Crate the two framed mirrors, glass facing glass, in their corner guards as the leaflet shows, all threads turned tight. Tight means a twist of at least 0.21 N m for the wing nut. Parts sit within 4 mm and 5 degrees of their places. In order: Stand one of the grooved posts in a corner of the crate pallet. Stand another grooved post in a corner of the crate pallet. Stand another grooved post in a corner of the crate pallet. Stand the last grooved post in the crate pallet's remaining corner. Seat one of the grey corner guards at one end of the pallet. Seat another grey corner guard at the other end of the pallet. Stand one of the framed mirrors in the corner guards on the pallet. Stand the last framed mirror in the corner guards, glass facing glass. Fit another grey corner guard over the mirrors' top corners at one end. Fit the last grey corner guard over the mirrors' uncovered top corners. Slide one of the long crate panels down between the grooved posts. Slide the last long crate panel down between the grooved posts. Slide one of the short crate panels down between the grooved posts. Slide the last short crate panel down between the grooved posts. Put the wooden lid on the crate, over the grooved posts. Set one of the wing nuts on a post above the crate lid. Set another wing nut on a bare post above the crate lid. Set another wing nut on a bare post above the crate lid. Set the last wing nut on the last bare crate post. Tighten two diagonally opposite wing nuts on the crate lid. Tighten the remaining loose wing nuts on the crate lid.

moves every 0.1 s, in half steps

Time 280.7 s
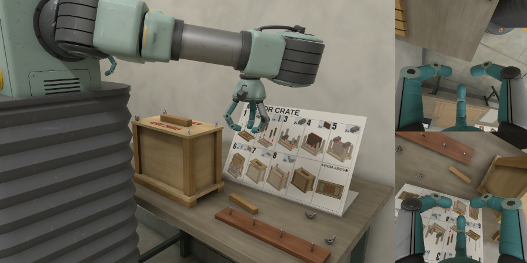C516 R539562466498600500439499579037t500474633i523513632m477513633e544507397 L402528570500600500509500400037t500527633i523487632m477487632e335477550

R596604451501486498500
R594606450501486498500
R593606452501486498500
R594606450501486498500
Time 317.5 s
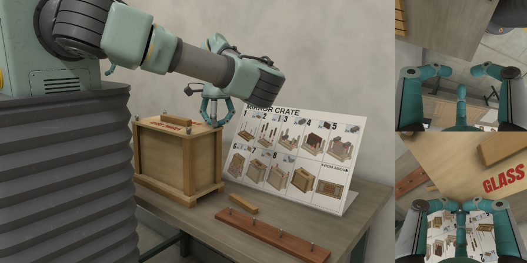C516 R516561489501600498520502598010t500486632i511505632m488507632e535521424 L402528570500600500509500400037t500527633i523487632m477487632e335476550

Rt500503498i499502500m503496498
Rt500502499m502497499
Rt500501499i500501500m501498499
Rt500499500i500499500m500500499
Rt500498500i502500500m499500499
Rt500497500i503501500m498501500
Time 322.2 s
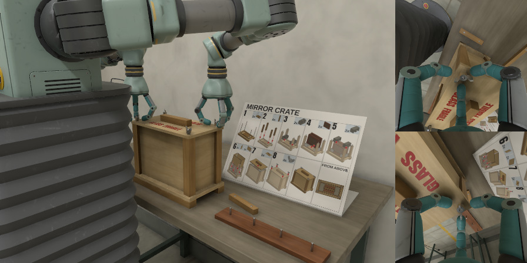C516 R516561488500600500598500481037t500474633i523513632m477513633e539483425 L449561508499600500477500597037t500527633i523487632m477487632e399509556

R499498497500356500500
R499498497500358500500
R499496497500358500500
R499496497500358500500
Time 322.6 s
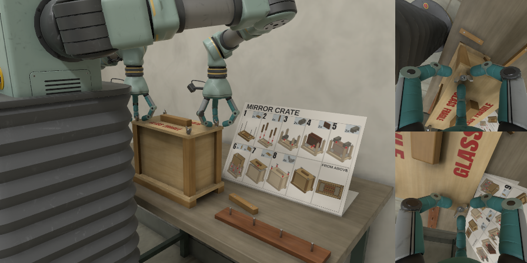C516 R516561488500600500578500563037t500474633i523513632m477513633e538479425 L449561508499600500477500597037t500527633i523487632m477487632e399509556

R498496499500384500500
R498496499500430500500
hold
R499498497
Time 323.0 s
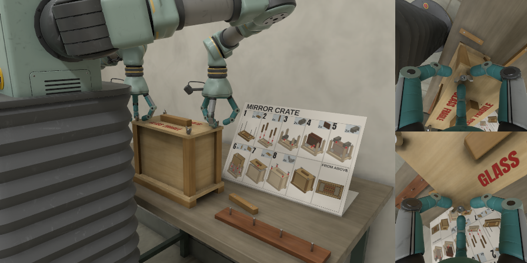C516 R516561489500600500535500594037t500474633i523513632m477513633e538476426 L449561508499600500477500597037t500527633i523487632m477487632e399509556

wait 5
R497498497
hold
hold
hold
R498498499t500505500i497498500m504498500 L499498502t500495500i497502500m503502500
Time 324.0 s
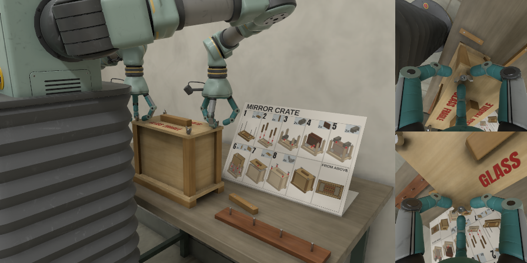C516 R516561488500600500535500594037t500474633i523513632m477513633e538477426 L449561508499600500477500597037t500527633i523487632m477487632e399509556

R498500499t500506500i496498500m504497500 L500498504500502500500t500494500i496503500m504502500
Ri496498500m504497500 Lm504502500
R498500499500502500500t500503500i496498500m505497500 Lt500497500i496502500m504502500
R498498499500504500500t500503500i496498500m505498500 L498496499500504500500t500497500i496502500m504502500
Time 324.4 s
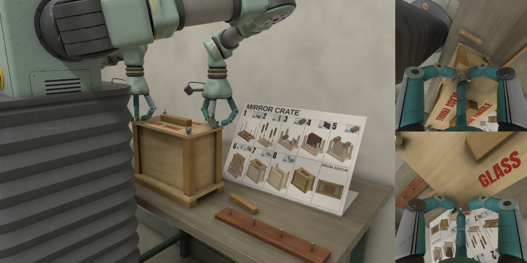C516 R516561489500600500536500593025t500480633i518511632m482510633e538477426 L450561509499600500478500598026t500521633i518490633m481489632e399509556

R498498499500506500500i496497500m505498500 L499496497500506500500t500497500i496502500m504502500
R499496497500512500500t500503500i498499500m505497500 L499496497500514500500t500496499i496502500m504502500
R499498497500524500500t500504500i501500500m504497500 L497498497500524500500t500501499i496502500m504502500
R500498496500550500500t500504500m504497500 L497498497500548500500t500502499i496502500m504502500
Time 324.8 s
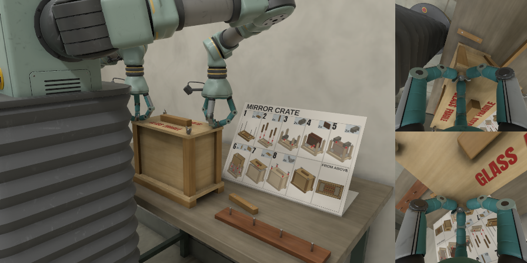C516 R516561489500600500545500589018t500484633i518510633m488507633e538477426 L449561509499600500488500599019t500520633i514492633m486492632e399508556

R500498496500576500500t500504500m505497500 L499498497500576500500i496503500m504502500
R501498496500604500500t500504500m505497500 L501498498500604500500i496503500m504502500
R501498498500622500500t500501499i496498498m502498498 L500498500498622499500i496503500m504503500
R501498498500632500500t500503497i492496496m505496495 L498496499498630499500t500497499i498501499m501501499
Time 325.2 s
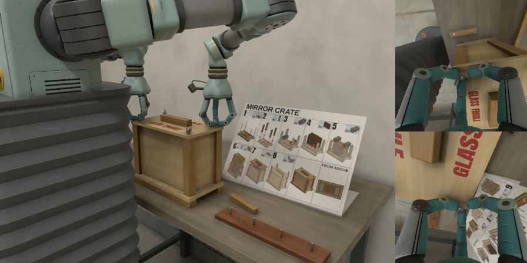C516 R516561488500600500589500545014t500485633i517509632m491507633e538479425 L450561509499600500549500587016t500522633i511493634m489494633e399503557

R499498497500636500500t500506495i489494494m507494492 L497496501498634499500t500494497i495503495m505502496
R498496499501638498500t500507495i491495495m507494493e506534496 L497498501501634498500t500492496i492506492m508504493
R499496502501638498500t500508495m507494494 L499498504500634500500t500493497i491507492m510504493
R499496502501638498500m506494495 L499496502500636500500t500494498i490507493m510504494
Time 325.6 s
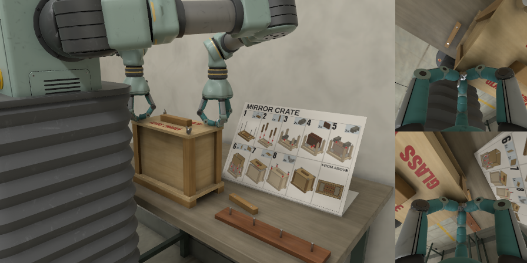C516 R516561488500600500593500464008t500486632i512507630m492505631e540484424 L449561509499600500597501523010t500516630i510493632m489497631e399495557

R499496502500636500500 L501496503498636499500m511503494
R500496500500638500500t500507496 L501496503498636499500m511502494
R502496501501638498500 L502496501498634499500
R502496501501638498500 L502498501500636500500
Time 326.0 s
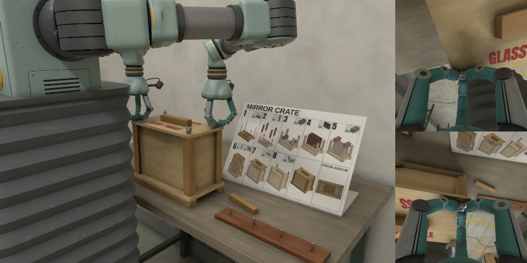C516 R516561488500600499536500407008t500486632i511507630m492505631e540489423 L449561510499600500583501444010t500515631i509493632m489497632e400488557

R503496499501638498500 L504498500500636500500
R503496499503638499500 L504498500498636499500
R503496497500638500500 L504496500498636499500
R503496497500638500500i496495497m507493495 L503496497498636499500
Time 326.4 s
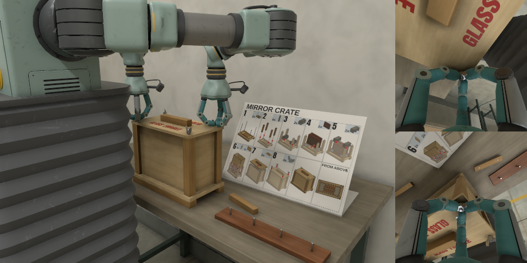C516 R515561488500600500454500411008t500486632i511507630m492505632e540494422 L449561510500600500515500401010t500515631i510493632m489497632e402481556

R503496497500638500500 L503498497500636500500
R503496497500638500500 L502498494500634500500m511500493
R502496494500638500500 L502496494500634500500
R502496494500638500500 L500498494500636500500
